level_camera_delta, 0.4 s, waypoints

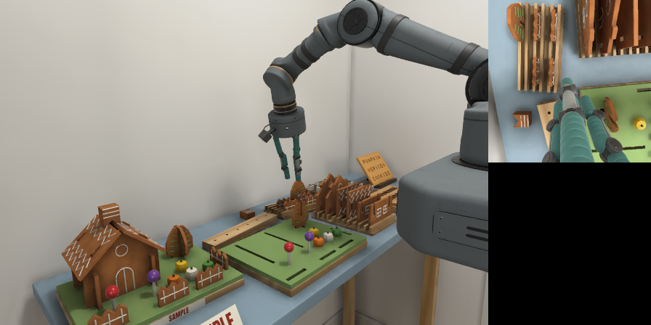R 143 229 961, 15 96 25, 98 -11 -19, 28. Base. Camera 381, -1 19 98, 100 4 0

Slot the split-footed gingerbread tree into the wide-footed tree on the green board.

R507521581487449498500
